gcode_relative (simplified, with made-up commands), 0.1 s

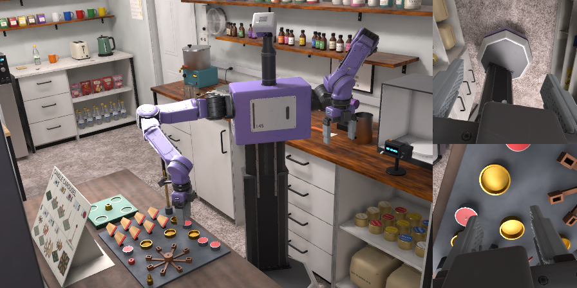R 438 -416 96, 1 -2 -100, 93 -37 2, 58. L 424 183 357, 0 0 -100, 25 -97 0, 94. Base. Camera 1908 -370 987, -92 6 -38, 9 99 -7

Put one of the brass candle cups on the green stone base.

T1 G91 G1 X1.0 Y5.4 Z-9.0 A0.2 B0.0 C-0.5 S58.0
